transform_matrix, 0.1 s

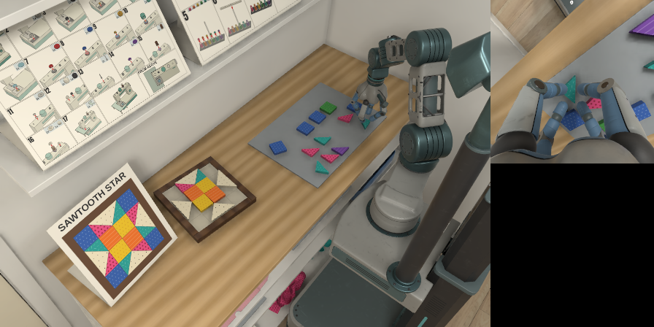R 366 -387 57, 0 0 -100, 99 13 0, 32, tips 0 -25 157, 25 0 157, 0 25 158, -25 0 157. Base. Camera -102 852 1229, 43 -49 -76, -76 -65 -1
matrix: -0.127 0.992 -0.002 0.366 0.992 0.127 -0.001 -0.387 0.000 -0.002 -1.000 0.057; gripper: 0.032; thumb: 0.000 -0.025 0.157; index: 0.025 0.000 0.157; middle: 0.000 0.025 0.158; ring: -0.025 0.000 0.157
base: 0.000 0.000 0.000

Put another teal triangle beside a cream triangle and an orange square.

matrix: -0.127 0.992 -0.001 0.367 0.992 0.127 -0.001 -0.387 -0.001 -0.002 -1.000 0.053
